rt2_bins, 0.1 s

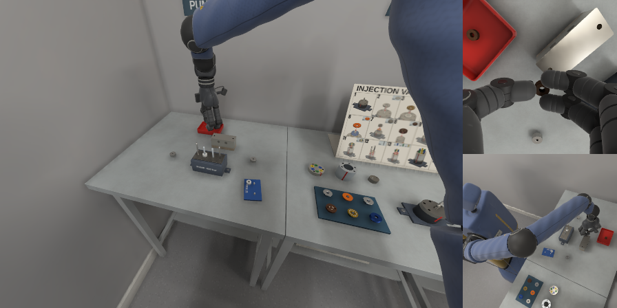R 775 129 94, -1 0 -100, -86 -52 1, 4, tips 0 -16 158, 15 10 160, -15 11 160. Base. Head 3 40. Camera 141 3 479, 76 4 -65, 5 -100 0

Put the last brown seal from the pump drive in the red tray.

0 145 131 122 127 128 162 255 128 128 128 128 128 128 128 128 128 128 128 128 128 128
